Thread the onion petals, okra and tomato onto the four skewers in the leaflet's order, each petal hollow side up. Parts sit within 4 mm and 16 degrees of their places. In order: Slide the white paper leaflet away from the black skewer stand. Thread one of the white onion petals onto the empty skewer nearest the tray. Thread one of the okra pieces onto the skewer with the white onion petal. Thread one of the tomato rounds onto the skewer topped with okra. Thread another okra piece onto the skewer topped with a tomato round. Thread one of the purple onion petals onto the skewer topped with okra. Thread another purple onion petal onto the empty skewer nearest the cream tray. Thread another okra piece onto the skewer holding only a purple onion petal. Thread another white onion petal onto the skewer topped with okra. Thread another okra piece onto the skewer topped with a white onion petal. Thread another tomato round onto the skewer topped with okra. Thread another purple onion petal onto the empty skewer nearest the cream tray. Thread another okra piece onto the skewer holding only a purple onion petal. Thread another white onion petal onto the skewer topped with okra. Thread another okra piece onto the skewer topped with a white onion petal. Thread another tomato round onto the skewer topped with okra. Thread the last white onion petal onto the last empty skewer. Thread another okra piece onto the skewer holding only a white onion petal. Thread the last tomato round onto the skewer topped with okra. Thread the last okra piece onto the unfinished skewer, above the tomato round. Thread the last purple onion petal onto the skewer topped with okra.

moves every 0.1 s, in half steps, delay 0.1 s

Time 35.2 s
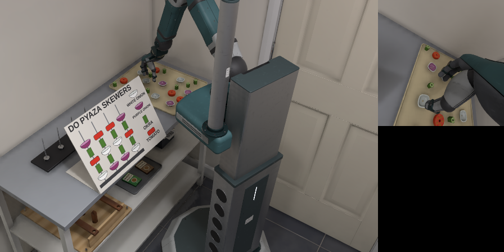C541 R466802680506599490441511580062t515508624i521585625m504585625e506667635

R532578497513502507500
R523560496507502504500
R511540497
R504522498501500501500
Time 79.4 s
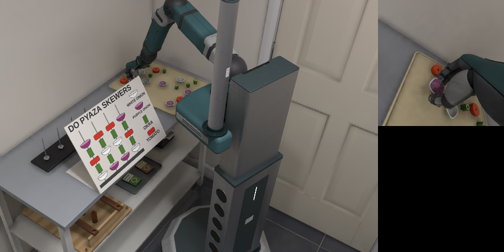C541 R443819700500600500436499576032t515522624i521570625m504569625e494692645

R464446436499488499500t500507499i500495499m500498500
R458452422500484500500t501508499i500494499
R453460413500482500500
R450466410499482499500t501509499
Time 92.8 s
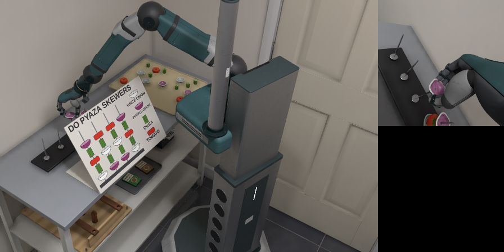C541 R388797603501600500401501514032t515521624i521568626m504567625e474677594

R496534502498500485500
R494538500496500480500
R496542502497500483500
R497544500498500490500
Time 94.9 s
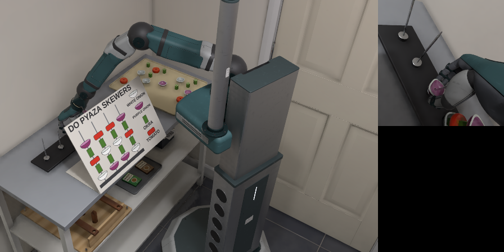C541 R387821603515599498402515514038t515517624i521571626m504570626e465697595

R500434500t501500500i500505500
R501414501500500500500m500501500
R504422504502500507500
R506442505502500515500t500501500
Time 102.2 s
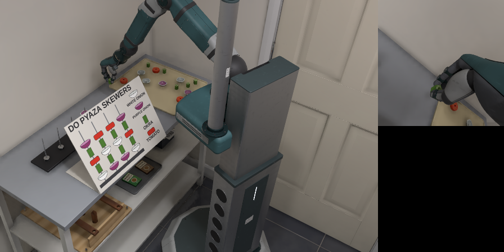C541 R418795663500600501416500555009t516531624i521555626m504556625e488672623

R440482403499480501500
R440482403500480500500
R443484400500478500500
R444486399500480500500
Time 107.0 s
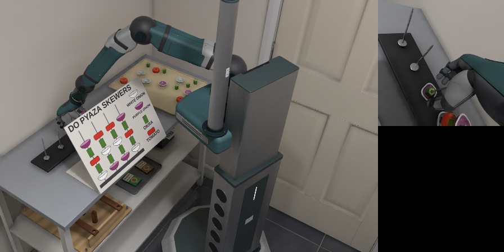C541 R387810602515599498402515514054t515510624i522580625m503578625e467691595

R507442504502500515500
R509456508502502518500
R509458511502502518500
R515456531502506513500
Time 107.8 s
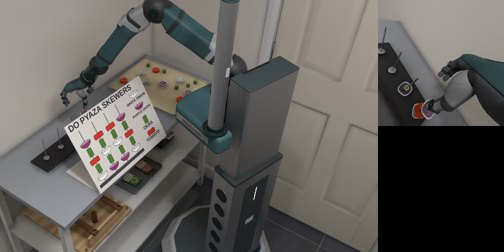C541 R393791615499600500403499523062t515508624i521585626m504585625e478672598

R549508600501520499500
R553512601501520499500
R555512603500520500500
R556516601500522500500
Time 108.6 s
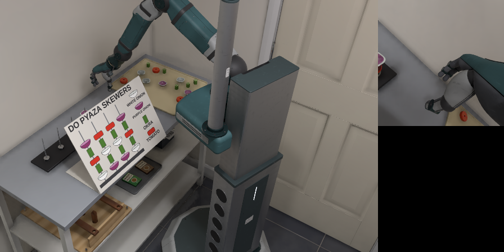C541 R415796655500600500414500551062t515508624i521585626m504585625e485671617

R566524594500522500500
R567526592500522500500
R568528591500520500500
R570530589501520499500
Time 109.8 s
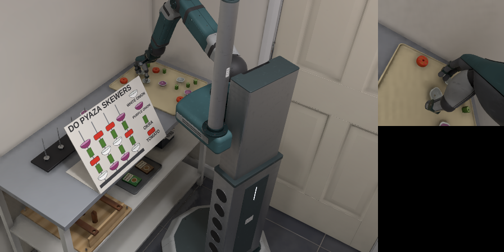C541 R455817707500600499443501582062t515508624i521585626m504585625e500688647

R521524525500504500500
R510512512500502500500
hold
hold
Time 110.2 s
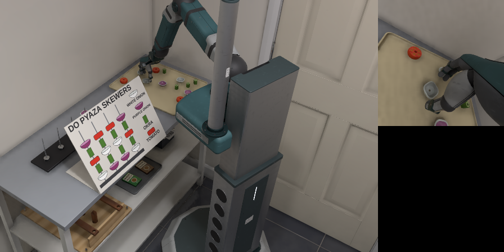C541 R459821712500600500446500584062t515508624i521585626m504585625e502693651

hold
R499506501t500506500i500496500m500495500
R497514503
R496522504t500506500i500496500
R496526504t500504500i500495500m500495500
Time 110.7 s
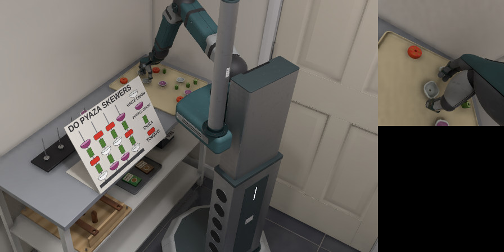C541 R458823712500600500446500584055t515512624i521583626m504581625e502695652

R497526503t500504500i500495500
R499520501t500504500i500495500m500496500
R500514500t500504500i500494500m500496500
R500508500t500504500i500494500m500496500
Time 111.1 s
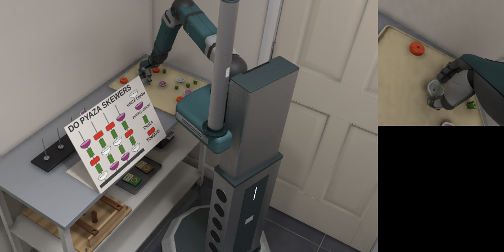C541 R458828713500600500446500584045t515517624i521577626m504577625e501699653

Rt500504500i500494500m500496500
Rt500504500i500494500m500496500
Rt500501500i500497500m500496500
Rt500499500i500499500m500496501
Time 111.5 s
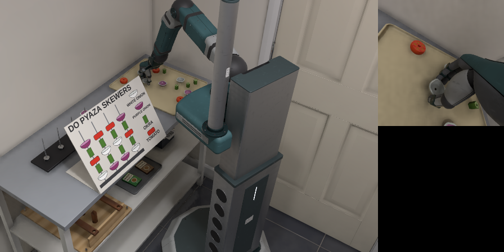C541 R458829713500600500446500584036t515520624i521571626m504572625e501700653

Rt500501500i500497499m500501500
Rt500506499i500495499m500501500
R500498500t501511498i500493498m500499499
R500486500t501512498
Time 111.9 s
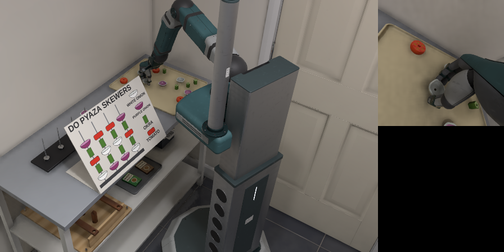C541 R458829713500600500446500584036t515519625i521569625m504571625e501700653

R500470500i499493498m500497499
R497450494500498500500t501509499i499493499
R490436485500496500500
R476434470500492500500
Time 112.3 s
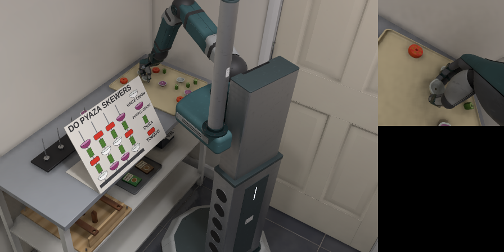C541 R458823713500600500446500584033t515522624i521569625m504570625e501695652

R466442455500490500500
R454452438500486500500
R442458424499484499500
R436466416499482499500
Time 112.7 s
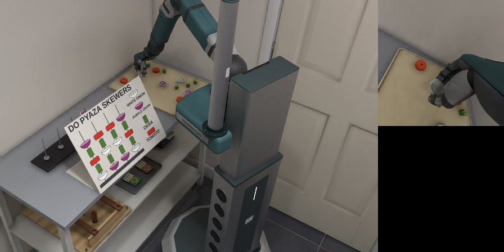C541 R451810704500600501440499580033t515521624i521569626m504570625e500684645

R435474412499480499500
R433478410500480500500
R432478412500480500500
R433478410500480500500
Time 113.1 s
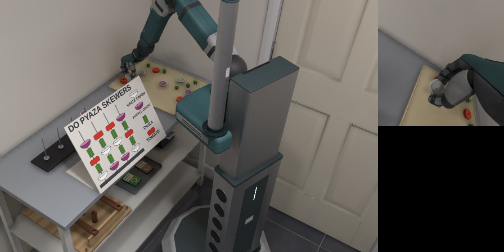C541 R438804686500600500429500571033t515521624i521569626m504570625e494677635

R433476410500480500500
R434478409500480500500
R434478409500480500500
R434480409500480500500
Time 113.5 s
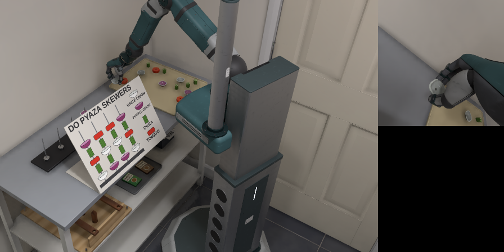C541 R424800668500600501419500559033t515521624i521569626m504570625e489673625

R436480408500480500500
R437480406500480500500
R439482405500480500500
R440484403499480499500
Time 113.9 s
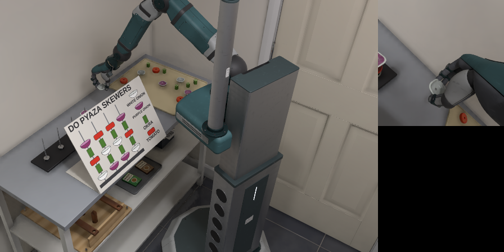C541 R411795650500600500411500546033t515521624i521569626m504570625e484671616

R440484403500480500500
R444486402500480500500
R448488400500480500500
R454492397500480500500
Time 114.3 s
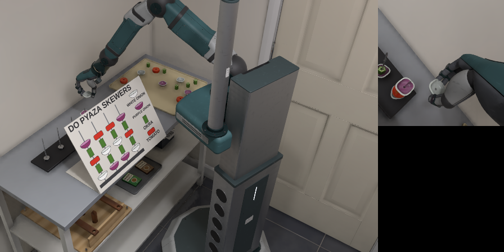C541 R399792630500600500405500532033t515521624i521569626m504570625e480671606

R457494397499480501500
R465502405499484501500
R473508420499486501500
R482512445500490500500
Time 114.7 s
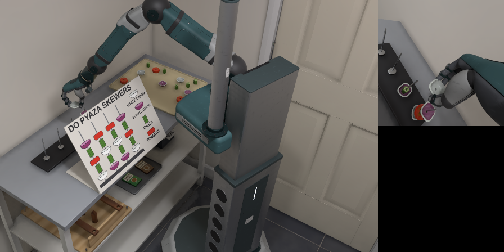C541 R390791610500600500402500519033t515521624i521569626m504570625e477673597

R490514469500494500500
R495510487
hold
R500500497
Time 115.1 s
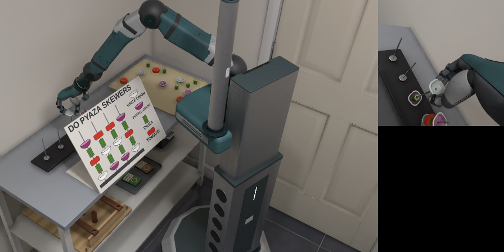C541 R388794603500600500401500514033t515521624i521569626m504570625e475675594

hold
hold
hold
R501506501
R501510501
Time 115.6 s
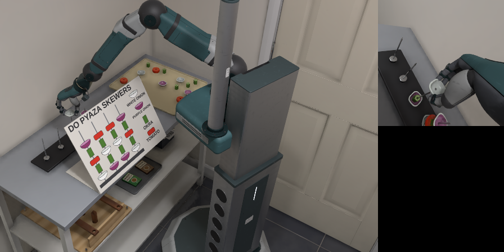C541 R388794602500600500401500514033t515521624i521569626m504570625e475675594

R501514501
R500518500
R500524500500500494500
R497528500498500490500
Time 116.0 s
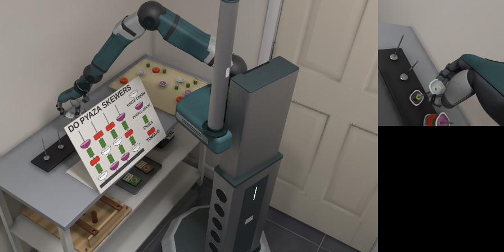C541 R388797603500600500401500514033t515521624i521569626m504570625e474677594

R494532500497500483500
R494536500496500480500
R496540502498500485500
R499542501498500490500
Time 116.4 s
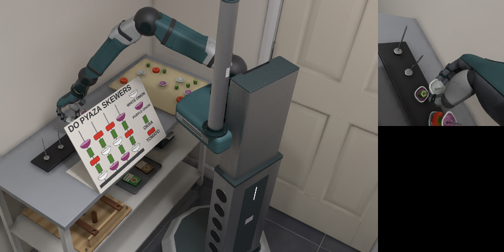C541 R387803602511599498402511514033t515521624i521569626m504570625e470683594

R500538500
R500536500
R500532500
R501528501
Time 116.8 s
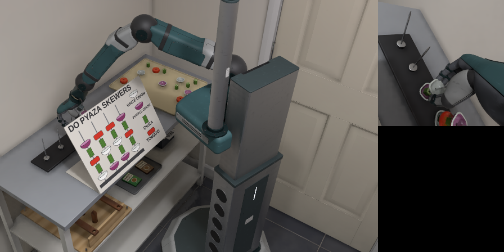C541 R387812602516599498402516514033t515521624i521569626m504570625e467690595

R500520500
R500514500
hold
hold
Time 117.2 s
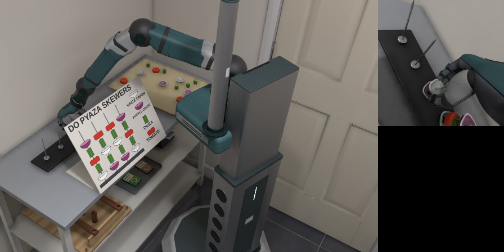C541 R387817602515599498402516514033t515521624i521569626m504570625e466694595

hold
Rt501505499i500497499m500499500
R500498500t500499500i500499500m500499500
R500496500t500498500i500502500m500502500
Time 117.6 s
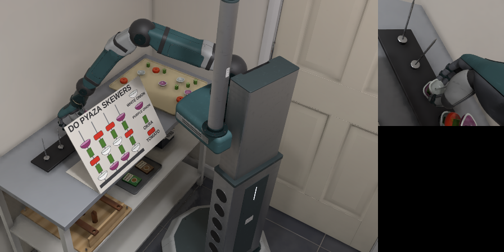C541 R387817602515599498402516514034t515521624i521569626m504570625e466694595

R500494500t500496500i500504500m500505500
R500482500t500495500i500509500m500508500
R501466501m500505500
R501440501500500506500t500499500i500504500m500503500
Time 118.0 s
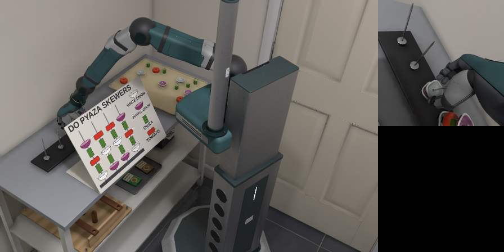C541 R387814602515599498402515514044t515516624i521575626m504576625e466693595

R504418501502500513500
R512412508504502520500
R522418518504504523500
R534432531502506515500
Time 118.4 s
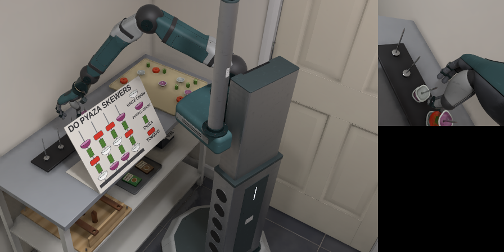C541 R388798604504600499401504515046t515516624i521578626m504577625e472680595

R545446545500510506500
R557462562500514500500
R568472571500516497500
R575480578500516497500
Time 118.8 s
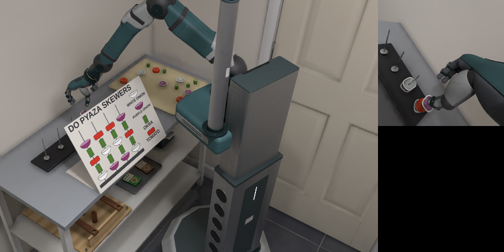C541 R398787614499600500403499523046t515516624i521578626m504577625e481668598

R575484581501518499500
R577488582500520500500
R577490582500522500500
R578494584500522497500
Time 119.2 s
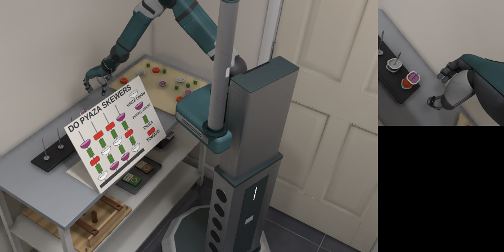C541 R414784630499600500407499536046t515516624i521578626m504577625e490661604

R579496585501522499500
R579498585501522499500
R579498585501522499500
R578500584500524500500
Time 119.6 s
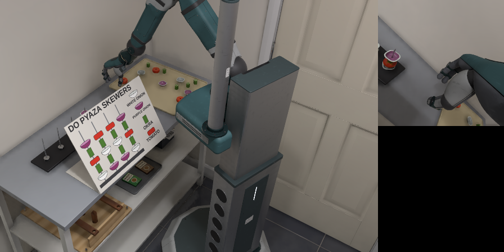C541 R430783646500600500414500551046t515516624i521578626m504577625e497657610

R579504585500524500500
R581508583501524499500
R582510582501524499500
R584516580500526500500
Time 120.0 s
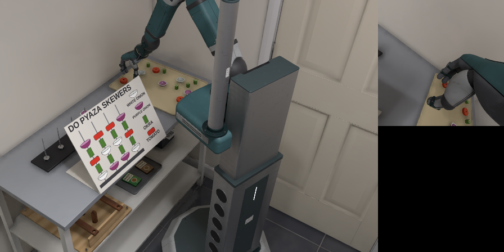C541 R446784663499600500424500565046t515516624i521578626m504577625e504655617

R583522578500526500500
R585530573500524497500
R585536571501522499500
R584544565501522499500
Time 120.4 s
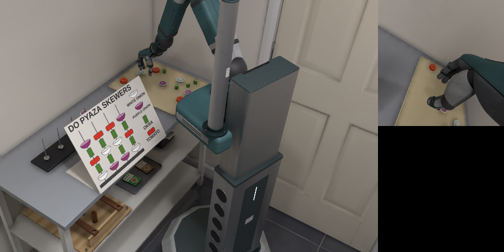C541 R463789678500600499437500578046t515516624i521578626m504577625e509657626

R584552559500522500500
R583560555500522500500
R581564551500520500500
R578568548501520499500
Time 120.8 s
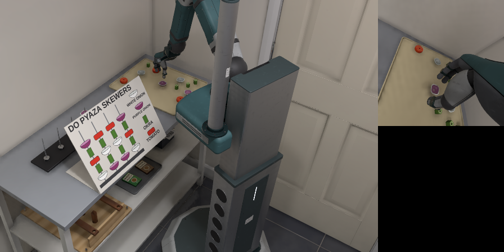C541 R480801689500600499450500587046t515516624i521578626m504577625e513664638

R575570545503518500500
R565566542501516499500
R552556535500514500500
R536540526500510500500
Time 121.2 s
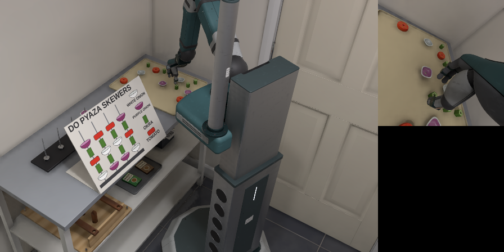C541 R493815698500600499461501592046t515516624i521578626m504577625e517676650

R525526515
R513512509501502499500
R506506503
hold
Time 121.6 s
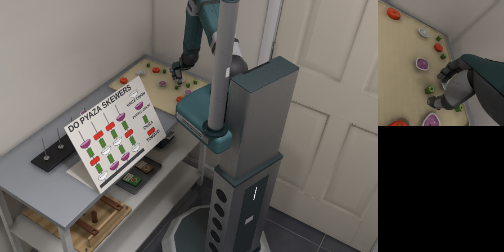C541 R498820701500600500465500594046t515516624i521578626m504577625e519682654

hold
R499506501t500506500i500494500m500495500
R496514504
R496522507t500506500i500494500
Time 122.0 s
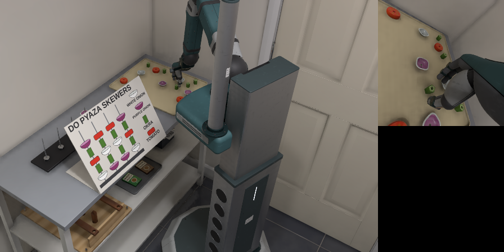C541 R497821701500600500465500594041t515519624i521575626m504575625e519682654

R497526506t500505500i500494500m500496500
R499524501t500504500i500494500m500496500
R499520501501500501500t500504500i500494500m500496500
R499512501t500504500i500493500m500496500
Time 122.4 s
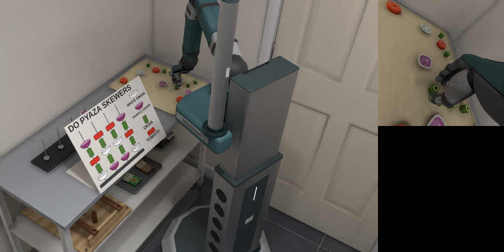C541 R497826702500600500465500594029t515525625i521567626m504570625e518687657

R500508500t500505500i500494500m500496501
Rt500505500i500493500m500496501
Rt500505500i500493500m500495500
R500500500t500500499i500497500m500494500
